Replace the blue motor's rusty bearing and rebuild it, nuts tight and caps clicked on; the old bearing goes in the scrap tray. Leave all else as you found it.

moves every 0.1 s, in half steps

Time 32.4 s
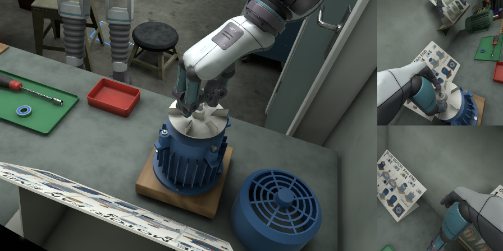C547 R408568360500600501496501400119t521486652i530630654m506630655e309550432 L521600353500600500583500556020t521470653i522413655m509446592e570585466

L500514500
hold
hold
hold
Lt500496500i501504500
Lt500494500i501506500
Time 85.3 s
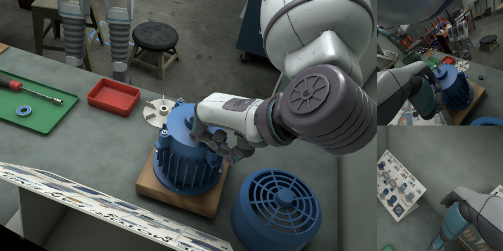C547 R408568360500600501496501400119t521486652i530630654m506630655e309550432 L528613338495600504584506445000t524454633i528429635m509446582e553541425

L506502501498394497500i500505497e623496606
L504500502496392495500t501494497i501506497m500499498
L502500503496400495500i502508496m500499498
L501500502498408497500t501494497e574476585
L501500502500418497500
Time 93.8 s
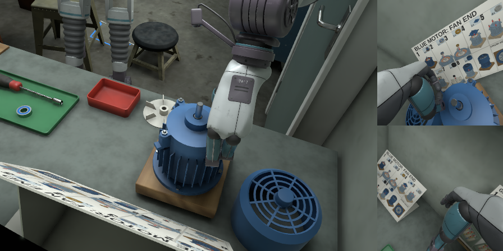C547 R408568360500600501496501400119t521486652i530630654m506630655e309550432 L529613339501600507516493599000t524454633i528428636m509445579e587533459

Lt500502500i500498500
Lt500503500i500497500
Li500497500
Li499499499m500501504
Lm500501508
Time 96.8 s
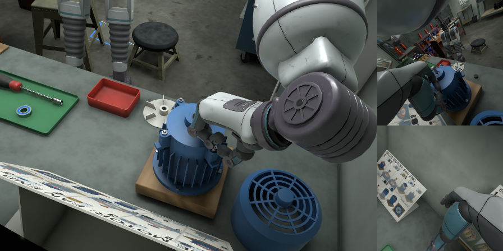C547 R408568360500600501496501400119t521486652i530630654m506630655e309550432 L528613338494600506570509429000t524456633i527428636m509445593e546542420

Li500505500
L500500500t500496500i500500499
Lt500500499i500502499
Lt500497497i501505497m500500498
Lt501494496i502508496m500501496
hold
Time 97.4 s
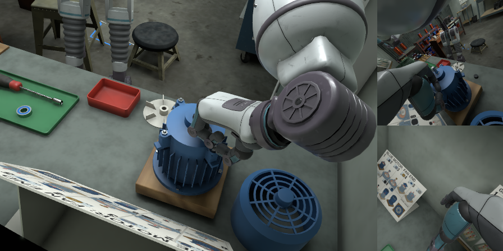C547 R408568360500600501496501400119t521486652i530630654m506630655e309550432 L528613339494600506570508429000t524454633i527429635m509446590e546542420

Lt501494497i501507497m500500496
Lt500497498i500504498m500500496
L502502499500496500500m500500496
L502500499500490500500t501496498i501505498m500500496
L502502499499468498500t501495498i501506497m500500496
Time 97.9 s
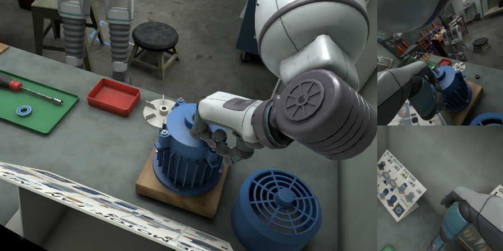C547 R408568360500600501496501400119t521486652i530630654m506630655e309550432 L528613338494600506574508433000t524454633i527429636m509446584e547542421

L502502499498432497500t501494498i501507497m500500496e585502560
L503502500496404495500t501494497i501508496m500500496
L504500502496390495500t501493497i502509496m500499497e624494608
L504500502498392497500m500499498
L504500502498402497500m500499499
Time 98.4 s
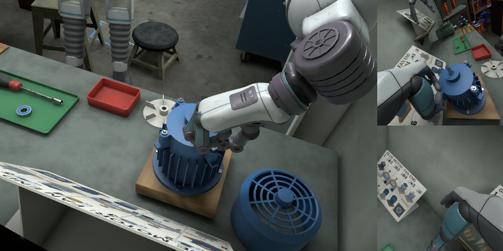C547 R408568360500600501496501400119t521486652i530630654m506630655e309550432 L528613338499600501599501516000t525453633i528429636m509445579e573541442

L502500503499412496500e567476580
L501500502500420497500
L501500502500430497500
L501500504500438497500
L501500504500440497500e521472526
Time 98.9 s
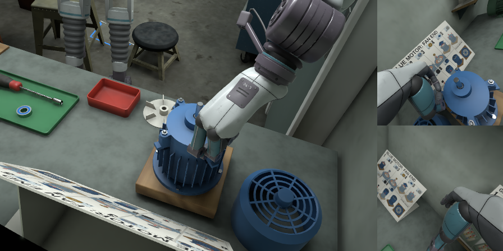C547 R408568360500600501496501400119t521486652i530630654m506630655e309550432 L529613338503600503567496574000t525454633i528429636m509444579e585534456

L500502503502440499500
L501500504502440499500
L501500504503440498500e505502511
L500502503503448498500
L498502504502460499500
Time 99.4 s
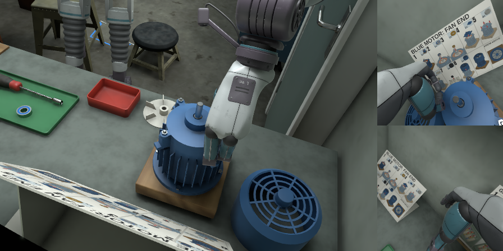C547 R408568360500600501496501400119t521486652i530630654m506630655e309550432 L529613339501600507521493597000t525454633i528429636m509444579e587532459

L498500504499478498500
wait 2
Lt501495497i501507496
Lt500498499i500502499
Lt500501500i500499500
hold
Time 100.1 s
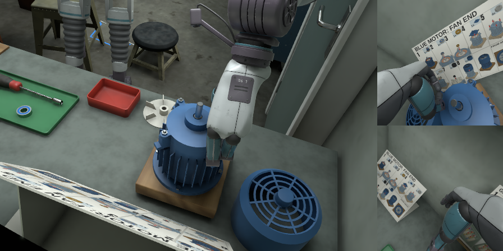C547 R408568360500600501496501400119t521486652i530630654m506630655e309550432 L529613339501600507515493599000t525454633i528428636m509444579e587532459

Lt500502500i500499500
L500502500t500502500i500499500
Lt500503500i500497500
hold
Lm500500501
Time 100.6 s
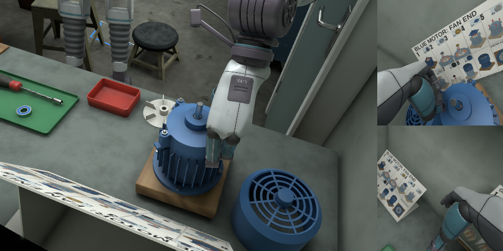C547 R408568360500600501496501400119t521486652i530630654m506630655e309550432 L529613339501600507515493599002t525457633i528425636m509444579e587532459

Li499500499m500501507
Lm500502509
L500500500500506500500m500501509
L500500500500516500500m500500507
L500498500498534501500
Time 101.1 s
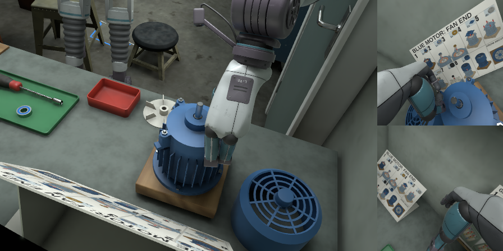C547 R408568360500600501496501400119t521486652i530630654m506630655e309550432 L529613339502600506524493597001t524458633i527425635m509446591e587532459

L500494500497552502500
L502494499497560502500m499500501
L502496499498562504500
L500498497496562505500m500500501
L499500498497562507500
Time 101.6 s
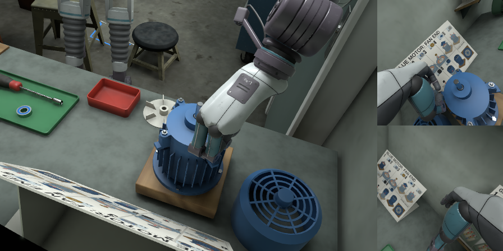C547 R408568360500600501496501400119t521486652i530630654m506630655e309550432 L529612339502600501572498569001t525458633i527425635m508446592e586535458

L500502500499564506500
L502502499499570506500
L500502497499578508500
L498502497499586508500
L498502497500598507500e414514404
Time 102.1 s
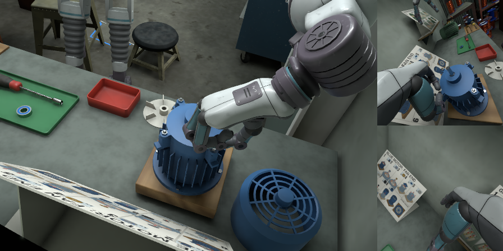C547 R408568360500600501496501400119t521486652i530630654m506630655e309550432 L529612338496600498600504504001t525457633i527425635m509446593e576543446

L499502498504606505500
L496500498505598504500
L494504499507584503500
L497504500506564498500
L498502501505544496500e440488454
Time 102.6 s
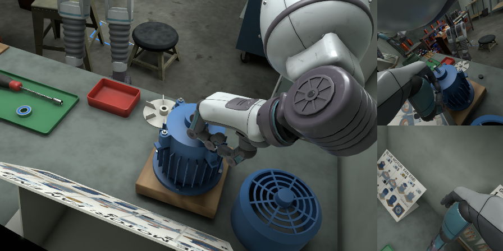C547 R408568360500600501496501400119t521486652i530630654m506630655e309550432 L528613338492600504574509434001t525457633i527425635m509446593e550544423

L500502503502524496500
hold
hold
L501500502502500499500
hold
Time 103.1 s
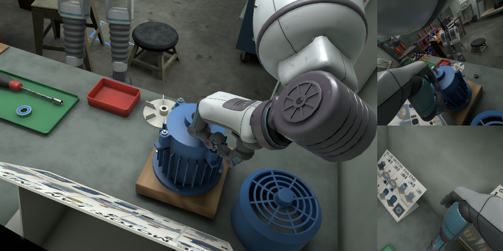C547 R408568360500600501496501400119t521486652i530630654m506630655e309550432 L528613338494600506570509429001t525457633i527426635m509446593e546543420

hold
hold
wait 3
L503502500
hold
hold
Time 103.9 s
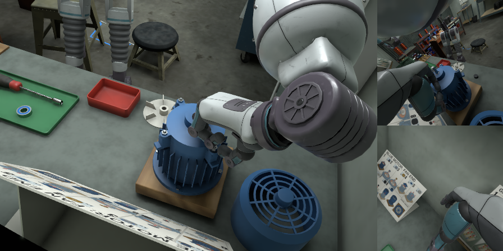C547 R408568360500600501496501400119t521486652i530630654m506630655e309550432 L528613338494600506570509429001t525457633i527426635m509446593e546543420

hold
Lt499497500i500503500
Lt500495500i501505500
hold
Lt500496500i500500499
Lt500500499i500502499
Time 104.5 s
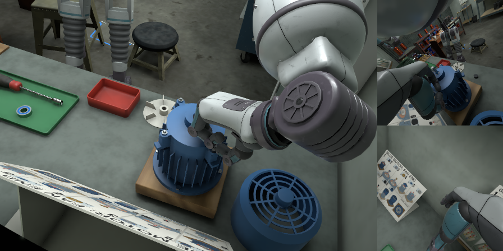C547 R408568360500600501496501400119t521486652i530630654m506630655e309550432 L528613339494600506570509429000t524454633i527428635m509446593e546543420

Lt500497498i500505498m500500498
Lt501495497i501508497m500501496
Lt501493497i502509496
Lt501492496m500500496
Lt501493497m500500496
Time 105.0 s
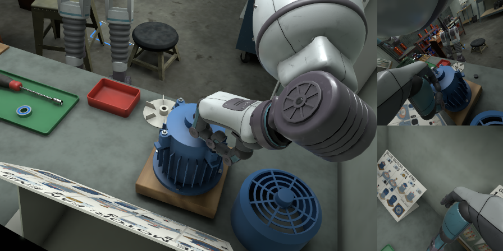C547 R408568360500600501496501400119t521486652i530630654m506630655e309550432 L528613339494600506570509429000t524454633i528429636m509446588e546543420

L502502499500496500500t501492496m500500496
L502502499500490500500m500500496
L502502499499466498500m500500496
L502502499498432497500m500500496
L504502499496404495500e613504591
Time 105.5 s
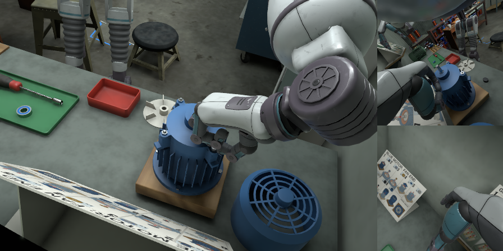C547 R408568360500600501496501400119t521486652i530630654m506630655e309550432 L528613338495600503591506458000t524453633i528429636m509446581e555544427

L504502499496392495500m500499497
L503500500498392494500e608488609
L503500500499402496500
L503500500498412497500m500499499e569468579
L503500500499420498500
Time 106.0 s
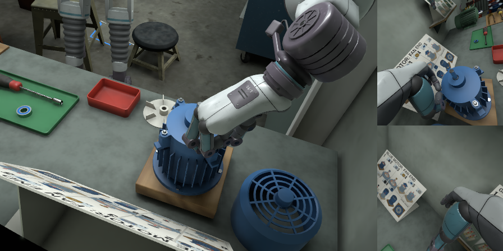C547 R408568360500600501496501400119t521486652i530630654m506630655e309550432 L529613339502600501589498546000t525453633i528428636m509445579e580539451

L503500500499430498500
L503502500500436497500
L503500500502438499500e519472523
L503500500502440499500
L503500500503440498500
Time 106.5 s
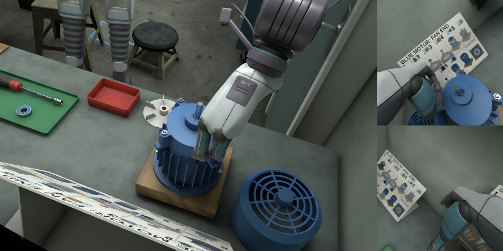C547 R408568360500600501496501400119t521486652i530630654m506630655e309550432 L529613339502600505548495587000t525453633i528429636m509445579e587532459

L503502500503442498500e504506509
L503500500502450499500e503522508
L503500500500460500500
L503500500499478498500
L503500500499492498500
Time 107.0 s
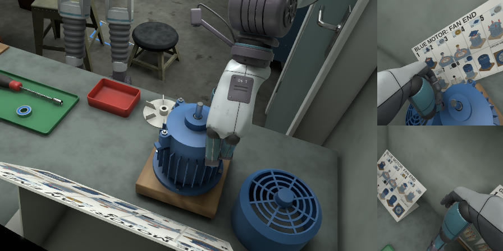C547 R408568360500600501496501400119t521486652i530630654m506630655e309551432 L529613339501600506515494599000t525453633i528429636m509445579e587535460

hold
hold
Lt501495497i501507496
Lt500498499i500502499
L503500500502502499500t500501500i500499500
hold
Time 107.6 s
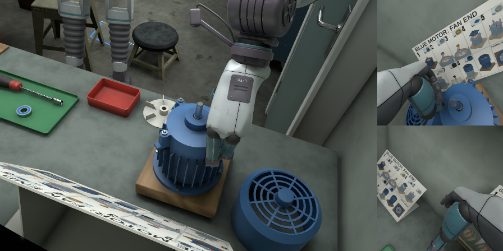C547 R408568360500600501496501400119t521486652i530630654m506630655e309550432 L529613339501600506515493599000t525453633i528428636m509445579e587535460

L501502502t500502500i500499500
Lt500502500i500498500
L498500501t500503500i500497500
Li500497500
Li500499500m500500502
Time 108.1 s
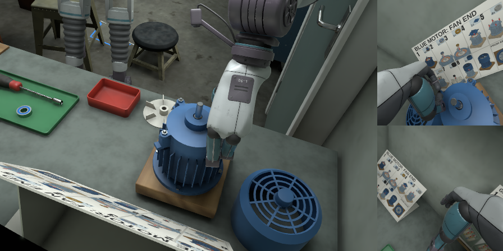C547 R408568360500600501496501400119t521486652i530630654m506630655e309551432 L529613339502600507515493599001t525457633i528425636m509445579e587535460

L500500500500506500500m500501507
L500500500498516501500i499501499m500502509
L500498500498534501500m500501509e501490502
L502494499497552502500m500500507
L500490497497560502500m500499505
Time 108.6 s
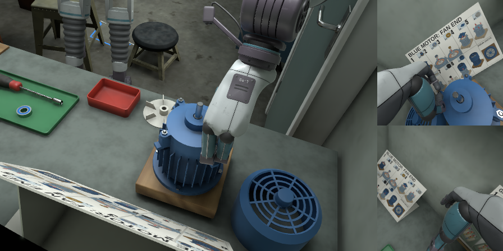C547 R408568360500600500496500400119t521486652i530630654m506630655e309550432 L529612339503600505539495592001t525457633i527425635m509446590e587533460

L500500500498562504500
L500500497496562505500e488512479
L500500497497562507500
L500500497497564507500e477516468
L500502500497570507500
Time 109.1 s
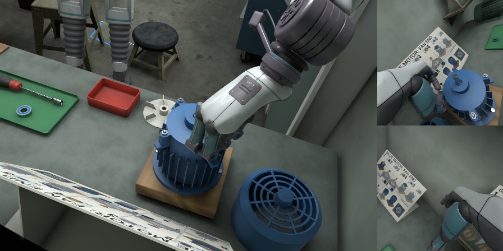C547 R408568360500600501496501400119t521486652i530630654m506630655e309550432 L529612339501600500583499555001t525457633i527426635m509446592e584537455

L499498498499578506500
L499502498500586507500
L498502497503598508500e413516403
L498502497503606508500
L495500496504600505500
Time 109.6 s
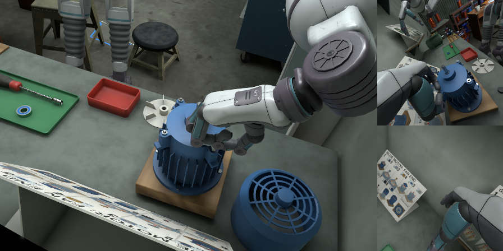C547 R408568360500600501496501400119t521486652i530630654m506630655e309550432 L529612338493600500596506474001t525457633i527426635m509446592e566543435

L494506499506586501500e390496409
L497504500506564498500
L500502500505544496500
L501502502502524496500
hold
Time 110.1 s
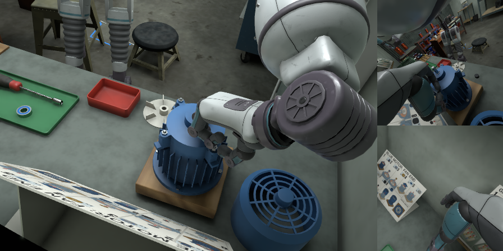C547 R408568360500600501496501400119t521486652i530630654m506630655e309550432 L528613338493600505570509429001t525457633i527426635m509446592e547542420

hold
L500500500502500499500
hold
hold
Lt499499500i500501500
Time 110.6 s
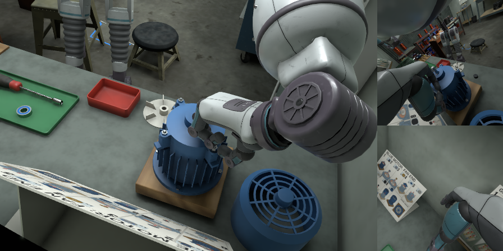C547 R408568360500600501496501400119t521486652i530630654m506630655e309550432 L528613338494600506569508429001t525457633i527426635m509446592e546542420

Lt499495500i500504500
hold
Lt500496500i500504500
Lt500497500i500499500
L500502500t501500499i501502499
Lt501497498i501505498m500500497
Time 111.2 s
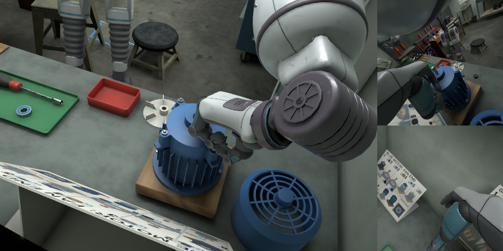C547 R408568360500600501496501400119t521486652i530630654m506630655e309550432 L528613338494600506569508429000t524453633i527428635m509446592e546542420

Lt501494496i501508496m500501496
Li501508496
Lt501492496m500500496
L502500499500498500500m500500496
L502500499500492500500m500500496
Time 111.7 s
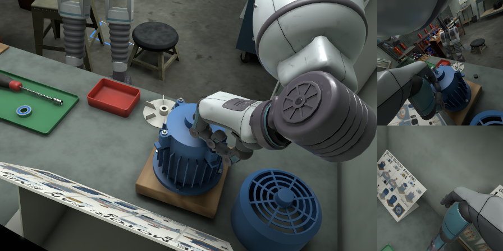C547 R408568360500600501496501400119t521486652i530630654m506630655e309550432 L528613339494600506570508429000t524453633i527428635m509446586e546542420

L502500499500482500500m500500496
L502502499499450498500
L502502499496416495500m500500496e601502578
L504500502496396495500
L504500502496390495500e618492612
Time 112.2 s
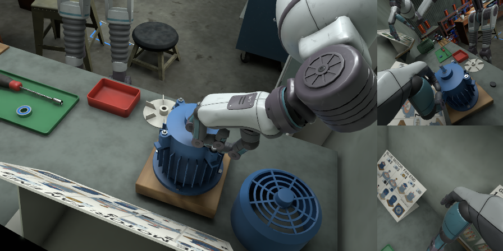C547 R408567360500600500496500400119t521486652i530630654m506630655e309550432 L528613338497600502597504477000t524453633i527428635m509446581e565543435

L504500502499396496500i502509496m500499498
L503500500499408496500e576476585
L503500500499416496500e559464568
L501500502498426497500
L501500502499436498500
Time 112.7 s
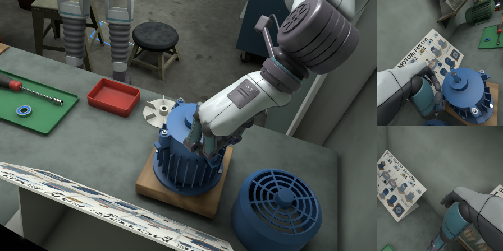C547 R408568360500600501496501400119t521486652i530630654m506630655e309550432 L529613339502600502582497557000t524453633i528428636m509445579e583536454

L503500500502438499500
L503500500503438498500e517472520
L501500502502440496500
L501500502502442496500e508494514
L501500502502446499500e503514510
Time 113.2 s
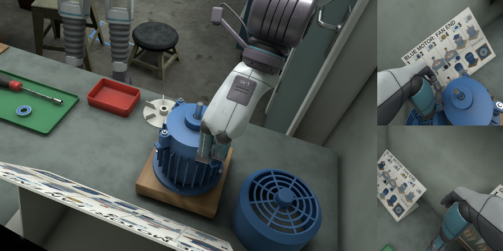C547 R408568360500600501496501400119t521486652i530630654m506630655e309550432 L529613339502600506538494592000t524453633i528428636m509445579e587531459

L501502502502454499500
L501502502502468499500
hold
hold
L501500502499500498500
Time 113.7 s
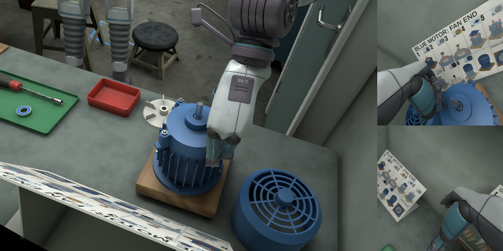C547 R408568360500600501496501400119t521486652i530630654m506630655e309550432 L529613339501600507515493599000t524453633i528428636m509445579e587533459

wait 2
Lt501496498i501504498
Lt500499500i500501500
Lt500501500i500499500
hold
Lt500502500i500498500
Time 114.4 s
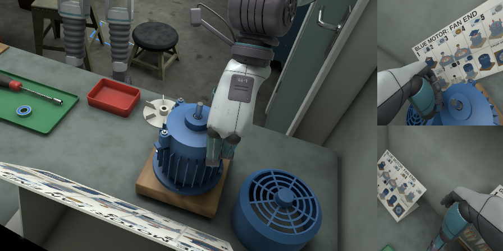C547 R408568360500600501496501400119t521486652i530630654m506630655e309550432 L529613339501600507515493599000t524454633i528427636m509445579e587533460

Lt500502500
Lt500503500i500497500
Li500498500m500500501
Lt500502500i499500500m500501507
Lm500502509
L500500500500504500500m500501509
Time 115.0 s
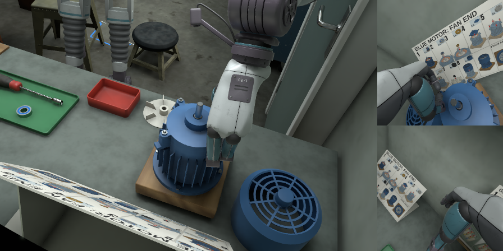C547 R408568360500600501496501400119t521486652i530630654m506630655e309550432 L529613339501600507515493599001t524457633i527425636m509446585e587533460

L500500500500510500500m500499507
L500500500498524501500
L502496499497544502500m500499503e503494500
L502494499497558502500i500500499
L502494499497562502500
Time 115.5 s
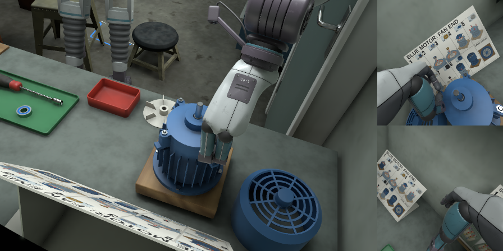C547 R408568360500600501496501400119t521486652i530630654m506630655e309551432 L529612339503600504544495590001t524457633i527426636m509445592e587532460

L500496497496562505500
L500500500497562507500e485510479
L500502500499562506500
L500500497498566504500
L499506498499576506500
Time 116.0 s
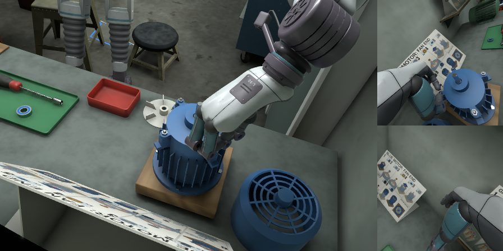C547 R408568360500600501496501400119t521486652i530630654m506630655e309550432 L529612339501600500587499550001t524457633i527426635m509445592e583536454

L499502498500582507500e448524434
L499500498501590509500
L499502498503602508500
L496502498505604506500e386508390
L496502498505594504500
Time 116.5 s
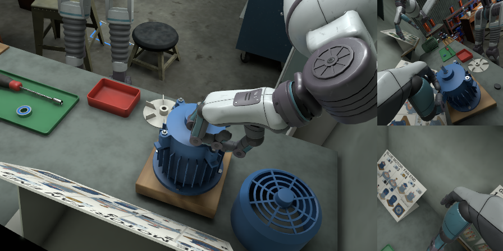C547 R408568360500600501496501400119t521486652i530630654m506630655e309550432 L529612338493600501594507465001t524457633i527426635m509445592e563542432

L496502498504576499500
L497504502503554498500
L500504503503534498500
hold
hold
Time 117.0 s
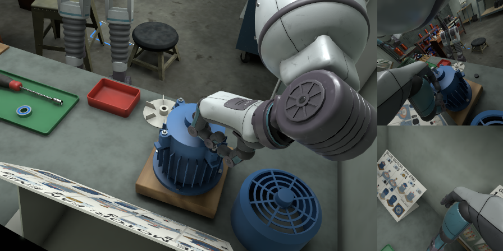C547 R408568360500600501496501400119t521486652i530630654m506630655e309550432 L528613338493600505570509429001t524457633i527426635m509445592e547542420

hold
hold
Lt500497500i500503500
Lt500495500i500504500
Li500504500
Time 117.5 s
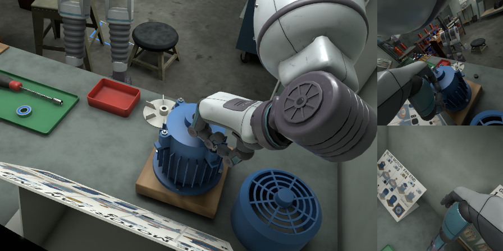C547 R408568360500600501496501400119t521486652i530630654m506630655e309550432 L528613338494600506570508429000t524455633i527428635m509445592e546542420

Lt500496500i500499500
Lt500501500i500501500
Lt501498498i501504498m500500499
Lt501496497i501507497m500501496
Lt501493496i501508496
Lm500500496
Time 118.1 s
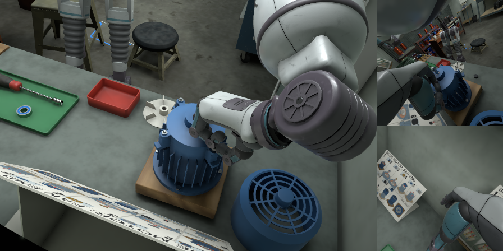C547 R408568360500600501496501400119t521486652i530630654m506630655e309551432 L528613338494600506570508429000t524454633i527428635m509446589e547542420

Lm500500496
L502500499500496500500m500500496
L502500499500490500500m500500496
L502500499499468498500m500500496e538496525
L502500499499432496500
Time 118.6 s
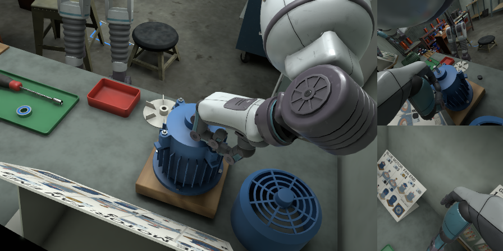C547 R408568360500600501496501400119t521486652i530630654m506630655e309550432 L528613338495600504581507442000t524453633i527428635m509446583e550542423

L503500500499404496500i502508496m500500496e613500591
L506502501496390495500
L504500502496392495500e611486610
L504500502498402497500m500498499
L503500500499412496500
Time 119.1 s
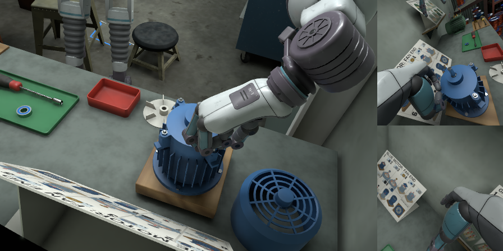C547 R408568360500600501496501400119t521486652i530630654m506630655e309550432 L529613338500600501595500532000t524453632i528428635m509445579e577539447

L501500502499422496500
L501500502499430498500e537470548
L501500502500436500500
L503500500500440497500
L501500502502440496500
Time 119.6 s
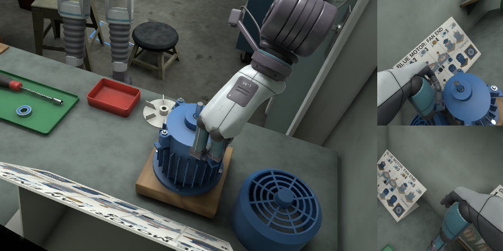C547 R408568360500600501496501400119t521486652i530630654m506630655e309550432 L529613339503600504558495581000t524453632i528428635m509444579e586532458

L501500502503440498500
L501500502502442499500e507502510
L501500502502448499500
L501500502502460499500
L501500502502478499500
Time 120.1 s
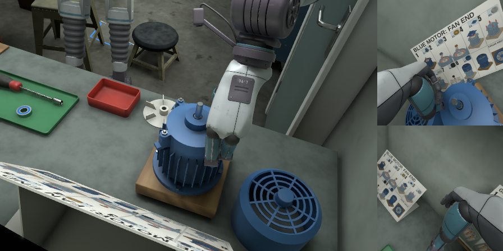C547 R408568360500600501496501400119t521486652i530630654m506630655e309550432 L529613339501600507516493598000t524453633i528428635m509444579e587532459

hold
hold
hold
Lt500497499i500504498
Lt499500500i500501500
Lt500501500i500499500
